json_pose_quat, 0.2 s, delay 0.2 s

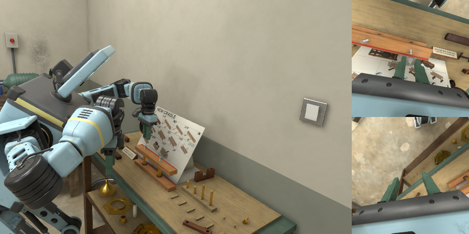R 358 -301 1038, 0 0 -100, 1 100 0, 57. L 489 140 971, -1 -1 -100, -51 86 0, 22. Base. Camera 451 -1131 1487, 13 94 -30, 99 -12 7
{"right": {"position": [0.358, -0.301, 1.038], "rotation": [0.002, 0.005, 1.000, 0.002], "gripper": 0.057}, "left": {"position": [0.489, 0.140, 0.971], "rotation": [0.006, 0.263, -0.965, 0.004], "gripper": 0.022}, "base": [0.000, 0.000, 0.000]}

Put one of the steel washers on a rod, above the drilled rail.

{"left": {"position": [0.484, 0.138, 0.946], "rotation": [0.003, 0.263, -0.965, -0.007], "gripper": 0.019}}
